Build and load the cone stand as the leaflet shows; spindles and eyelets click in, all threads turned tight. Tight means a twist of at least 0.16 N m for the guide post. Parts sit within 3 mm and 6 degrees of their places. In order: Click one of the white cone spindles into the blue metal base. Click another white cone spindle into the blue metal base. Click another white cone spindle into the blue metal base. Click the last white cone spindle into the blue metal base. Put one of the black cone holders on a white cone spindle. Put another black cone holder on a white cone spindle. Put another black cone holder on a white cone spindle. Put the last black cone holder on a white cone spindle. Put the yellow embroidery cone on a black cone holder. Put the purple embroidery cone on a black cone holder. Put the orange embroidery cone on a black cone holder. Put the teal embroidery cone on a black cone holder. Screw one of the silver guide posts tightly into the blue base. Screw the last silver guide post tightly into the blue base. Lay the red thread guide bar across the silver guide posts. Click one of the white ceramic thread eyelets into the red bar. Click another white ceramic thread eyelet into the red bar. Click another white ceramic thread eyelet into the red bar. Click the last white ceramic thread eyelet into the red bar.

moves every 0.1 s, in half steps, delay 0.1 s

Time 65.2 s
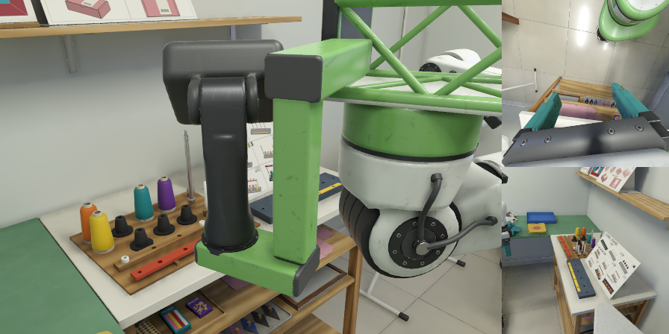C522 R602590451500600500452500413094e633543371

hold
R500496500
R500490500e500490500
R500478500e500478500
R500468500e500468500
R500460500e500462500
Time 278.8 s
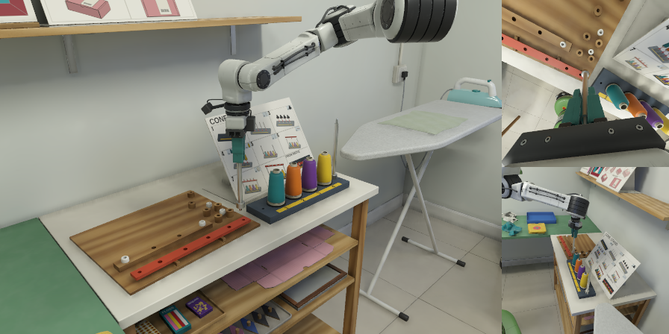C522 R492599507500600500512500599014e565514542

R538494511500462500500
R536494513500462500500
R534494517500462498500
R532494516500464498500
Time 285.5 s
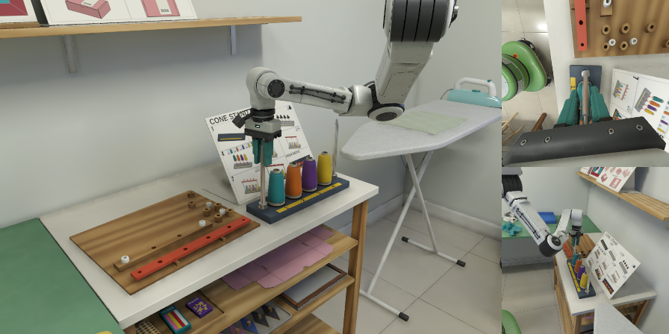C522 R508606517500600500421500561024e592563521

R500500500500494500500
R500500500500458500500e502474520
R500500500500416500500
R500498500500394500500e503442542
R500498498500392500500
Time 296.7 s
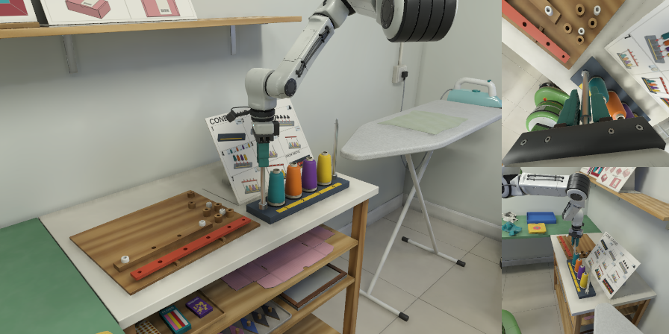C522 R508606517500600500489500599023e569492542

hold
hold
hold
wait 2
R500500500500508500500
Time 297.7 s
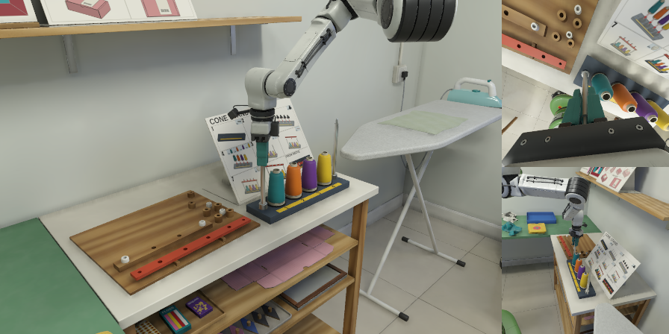C522 R508606517500600500528500596014e571495543

R500500500500612500500
R500500500500612500500e522540502
R500500500500612500500
R502500500500612500500
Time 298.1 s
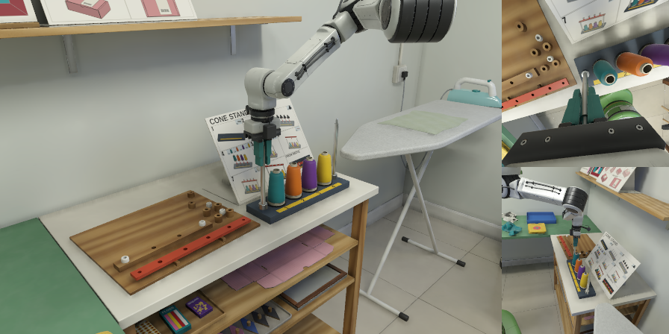C522 R508606517500600500589500546014e577504543

R500500500500612500500
R500500500500612500500
R500500500500612500500
R502500500500612500500e520544492
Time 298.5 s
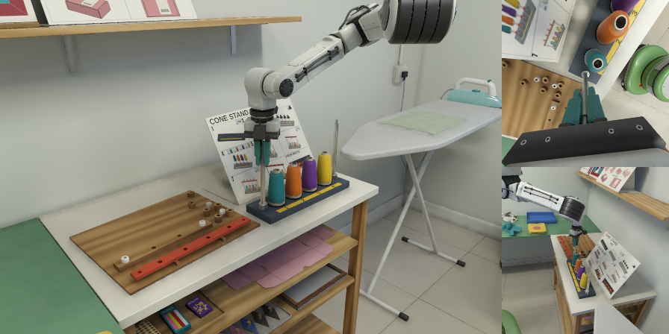C522 R508606517500600500595500469014e582514543

R502500500500610500500
R500500500500610500500
R500500500500612500500
R500500498500612500500e518548486
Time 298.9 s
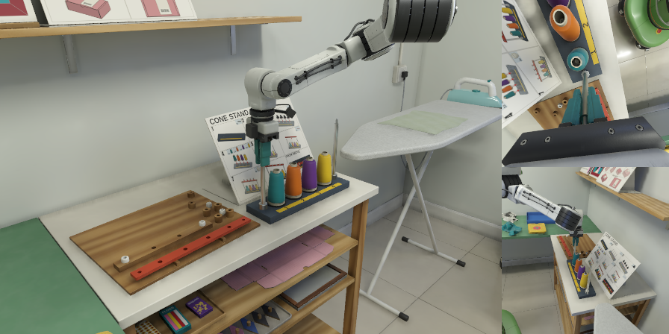C522 R508606517500600500535500406014e588527540

R500500498500612500500
R500500500500612500500
R500500500500612500500
R500500500500612500500e514552478
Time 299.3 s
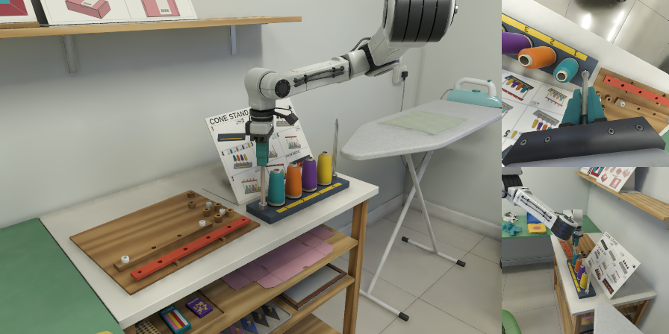C522 R508606517500600500467500406014e590534537

R500500500500612500500
R500500500500612500500
R500500500500612500500e508558468
R500500500500612500500
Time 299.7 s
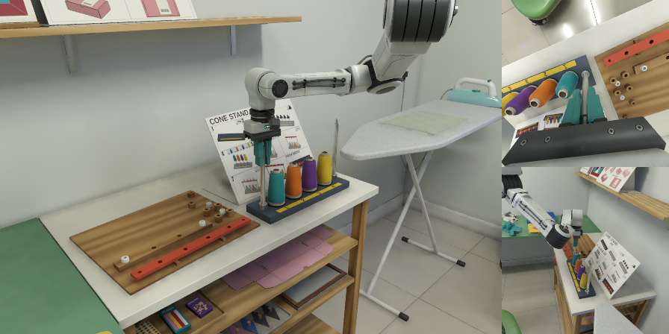C522 R508606517500600500405500467014e592549530

R500500500500612500500e504546470
R502500500502612500500e502524484
R500500500502610500500e500526482
R500500500502604500500
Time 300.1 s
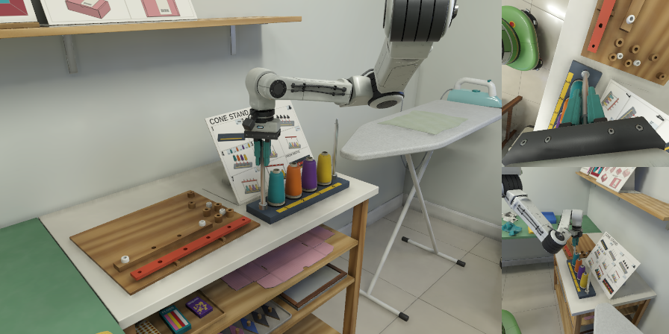C522 R508606517500600500411500545014e593557525

R500500500502568500500
hold
R502500500500504500500
hold
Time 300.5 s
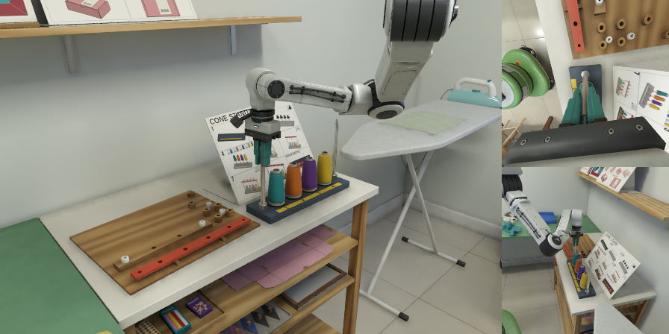C522 R508606517500600500428500569014e592561522

hold
R500500500500500500510
hold
hold
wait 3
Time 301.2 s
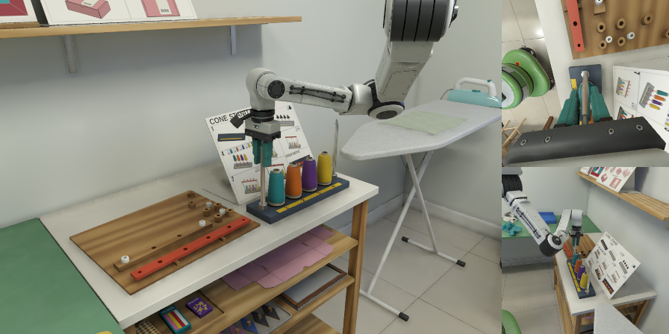C522 R508607517500600500428500569024e592561522

R500500498500476500500e502482516
R500500498500434500500
R500498500500402500500
R500498500500390500500e501438540
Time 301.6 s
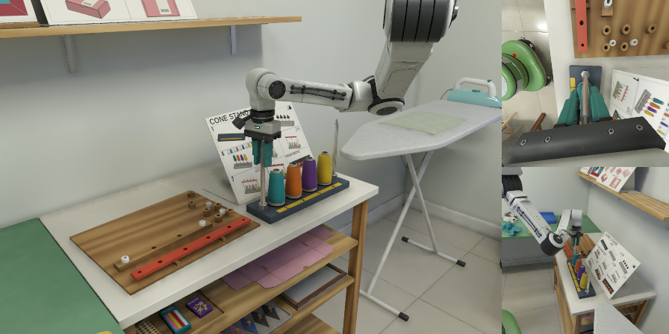C522 R508607517500600500411500545024e593555526

R500498500500388500500
R500498500500388500500
R500500500500388500500e494442530
R500500500500388500500
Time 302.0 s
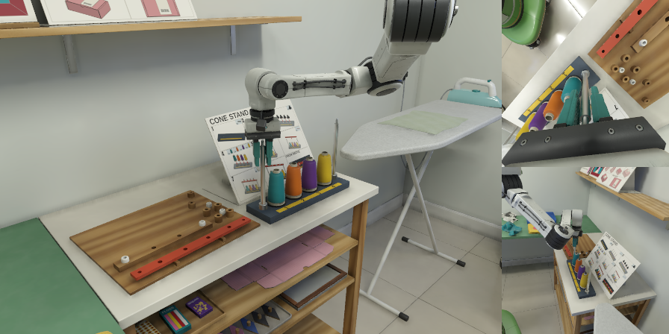C522 R507607517500600500403500477024e592546532

R500498500500390500500
R500498498498390500500e488444524
R502498498498388500500
R500498500500388500500
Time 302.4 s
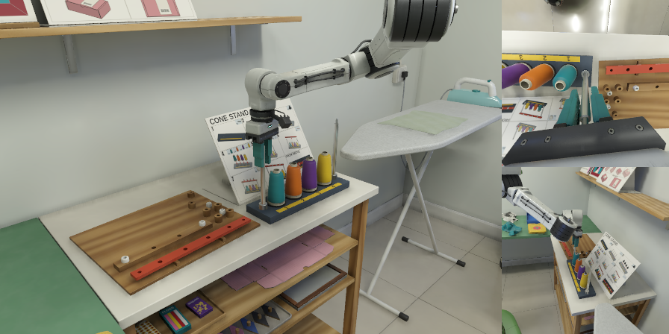C522 R508607517500600500448500415024e590534537

R500500500500388500500e484448516
R500500500500390500500
R502500500500390500500
R502500500500388500500e478452510
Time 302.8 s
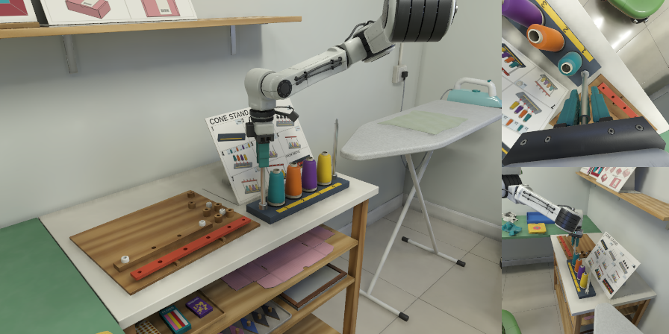C522 R508607517500600500534500406024e586521541

R500498500500388500500
R500498500500388500500
R500498500500388500500e476450506
R500500500500390500500
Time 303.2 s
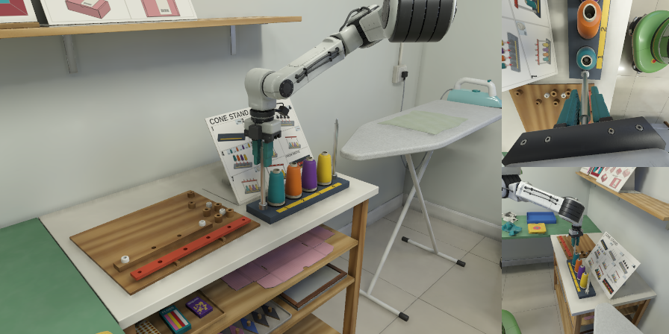C522 R508607517500600500591500459024e581511543

R500500500500390500500
R500498500500388500500
R500498500500388500500e474454500
R500498500500388500500
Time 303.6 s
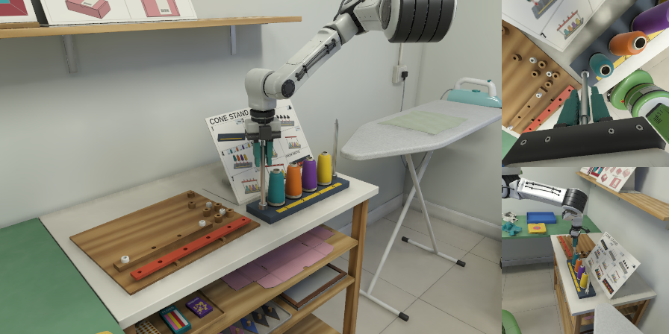C522 R508607517500600500593500536024e576502543

R500500500500390500500
R500500500500390500500e476470496
R500500500500388500500e488484498
R500498500500388500500
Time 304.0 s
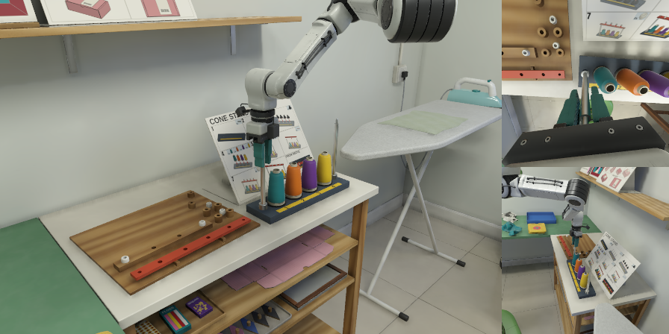C522 R508607517500600500549500587024e572496543

R500498500500412500500
R500498500500454500500
hold
hold
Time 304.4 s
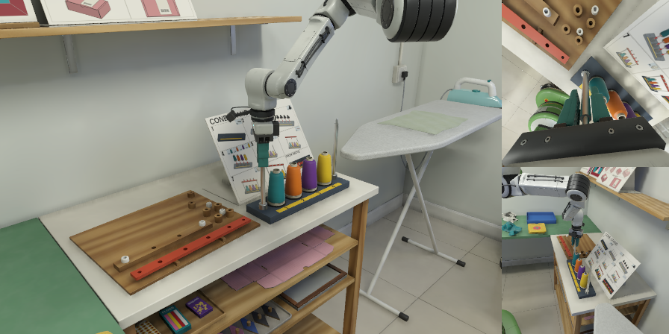C522 R508606517500600500490500600024e569493542

R500500500500502500476
hold
hold
hold
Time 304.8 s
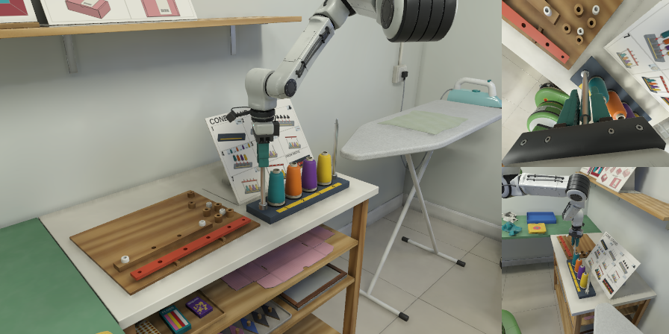C522 R508607517500600500491500600020e569493542

hold
hold
R500500500500524500500
R500500500500566500500
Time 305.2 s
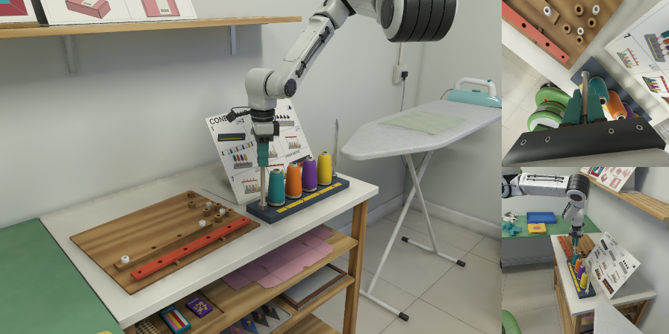C522 R508607517500600500492500600014e569493542

R500500500500598500500
R500500500500610500500
R500500500500610500500
R500500500500610500500
